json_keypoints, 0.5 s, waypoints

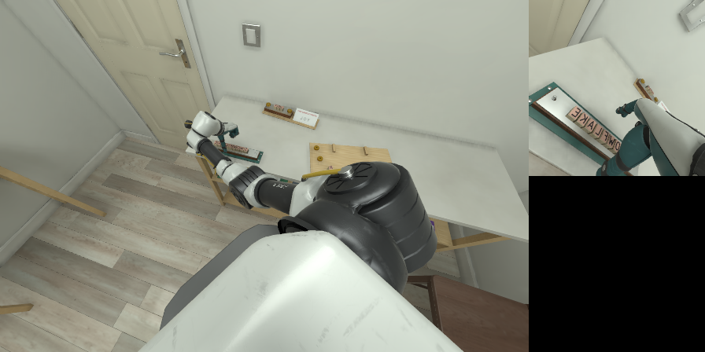R 582 -324 73, -15 -9 -99, 52 -85 0, 96, tips 15 -12 123, 23 102 125, 6 104 125, -10 40 66, -22 39 60. Base. Head -43 58. Camera 45 -50 708, 38 -35 -85, -68 -73 0
{"arm": {"points": [599.3, -314.2, 190.9, 551.5, -275.0, 72.9, 612.0, -374.0, 72.5], "thumb": [15.2, -11.8, 123.1], "index": [23.0, 102.4, 125.3], "middle": [6.1, 103.7, 125.0], "ring": [-10.1, 40.2, 66.0], "little": [-21.7, 39.1, 59.7]}, "base": [0.0, 0.0, 0.000], "head": [-0.746, 1.018]}

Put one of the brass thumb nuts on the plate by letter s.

{"arm": {"points": [566.4, -343.4, 208.4, 530.2, -311.3, 89.8, 570.2, -391.1, 89.6], "thumb": [15.2, 6.4, 124.3], "index": [23.6, 90.3, 125.5], "middle": [6.0, 88.0, 125.1], "little": [-21.5, 39.1, 59.8]}}
